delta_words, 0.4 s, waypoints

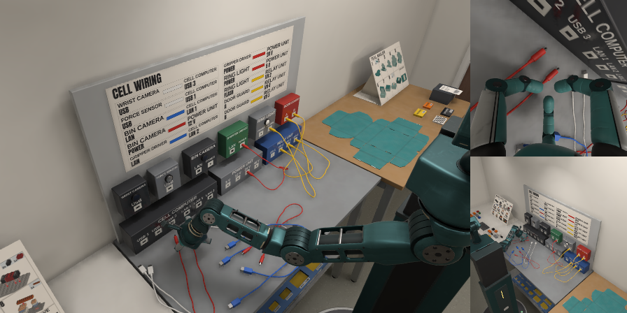R -148 938 752, -17 83 53, 70 -28 66, 21, tips 0 -19 136, 16 10 137, -17 10 137. Base. Camera 976, 1 61 79, 100 -1 0

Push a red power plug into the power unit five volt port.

R left 6 down 21 away 18 ccw 2 close 1t500500500i501500500m500501500 B500500500
